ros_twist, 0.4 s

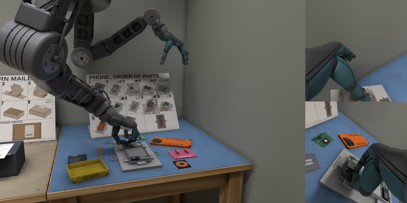R 144 29 30, 11 0 -99, 99 1 11, 0, tips 18 35 106, 18 57 108, 6 45 63, -10 42 56. L 402 220 328, 0 0 -100, -100 0 0, 96, tips 15 12 123, 21 -106 124, 4 -106 125, -13 -107 122. Base. Camera -23 -805 368, 30 93 -20, 95 -30 1

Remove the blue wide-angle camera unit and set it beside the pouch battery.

right_twist: {linear: {x: -0.005, y: 0.002, z: 0.009}, angular: {x: 0.00, y: 0.00, z: 0.03}}
right_gripper: {position: 0.000}
right_thumb: {thumb_x: 0.000, thumb_y: -0.004, thumb_z: 0.003}
right_index: {index_x: -0.001, index_y: 0.003, index_z: 0.004}
right_middle: {middle_x: 0.000, middle_y: 0.000, middle_z: 0.000}
right_ring: {ring_x: 0.000, ring_y: 0.003, ring_z: -0.002}
left_twist: {linear: {x: 0.000, y: 0.000, z: 0.000}, angular: {x: 0.00, y: 0.00, z: 0.00}}
left_gripper: {position: 0.096}
left_thumb: {thumb_x: 0.000, thumb_y: 0.000, thumb_z: 0.000}
left_index: {index_x: 0.000, index_y: 0.000, index_z: 0.000}
left_middle: {middle_x: 0.000, middle_y: 0.000, middle_z: 0.000}
left_ring: {ring_x: 0.000, ring_y: 0.000, ring_z: 0.000}
cmd_vel: {linear: {x: 0.000, y: 0.000}, angular: {z: 0.000}}
